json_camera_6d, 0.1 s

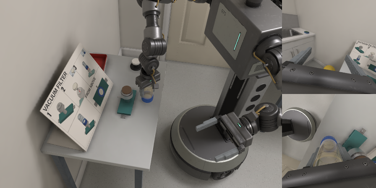R 32 -10 1367, -1 63 77, -82 43 -37, 54. L 214 153 876, -92 38 -9, -34 -68 65, 110. Base. Camera 1133, 2 -64 -77
{"right": {"position": [0.032, -0.010, 1.367], "rotation": [0.568, 0.640, -0.518, -0.823, 0.434, -0.366], "gripper": 0.054}, "left": {"position": [0.214, 0.153, 0.876], "rotation": [-0.183, -0.630, -0.755, -0.341, -0.679, 0.650], "gripper": 0.110}, "base": [0.000, 0.000, 0.000]}

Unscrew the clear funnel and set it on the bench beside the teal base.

{"right": {"position": [0.031, 0.003, 1.385], "rotation": [0.463, 0.687, -0.560, -0.886, 0.352, -0.301], "gripper": 0.044}, "left": {"position": [0.214, 0.153, 0.876], "rotation": [-0.183, -0.630, -0.754, -0.341, -0.679, 0.650], "gripper": 0.110}, "base": [0.000, 0.000, 0.000]}
